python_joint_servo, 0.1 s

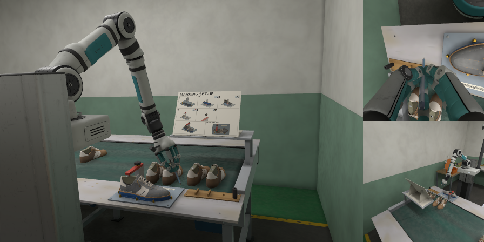R joints 13 48 115 -61 29 10, 478 -208 160, -7 -42 -90, 82 49 -29, 3, tips 0 -9 147, 9 -3 147, 5 8 148, -5 8 147, -10 -3 147. Torso joints 892. Base. Camera -626 -634 578, 93 32 -17, 32 -95 -5
arm.servo_j([0.232, 0.846, 1.999, -1.061, 0.510, 0.177])
arm.gripper.move(0.003)
arm.move_thumb(0.000, -0.009, 0.147)
arm.move_index(0.009, -0.003, 0.147)
arm.move_middle(0.005, 0.008, 0.148)
arm.move_ring(-0.005, 0.008, 0.147)
arm.move_little(-0.010, -0.003, 0.147)
torso.move(0.892)
base.move(0.000, 0.000, 0.000)

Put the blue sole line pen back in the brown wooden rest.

arm.servo_j([0.391, 0.854, 1.869, -0.769, 0.480, -0.262])
arm.gripper.move(0.000)
arm.move_thumb(0.000, 0.003, 0.140)
arm.move_index(-0.006, 0.002, 0.137)
arm.move_middle(-0.002, -0.010, 0.136)
arm.move_ring(0.003, -0.002, 0.139)
arm.move_little(0.000, 0.001, 0.141)
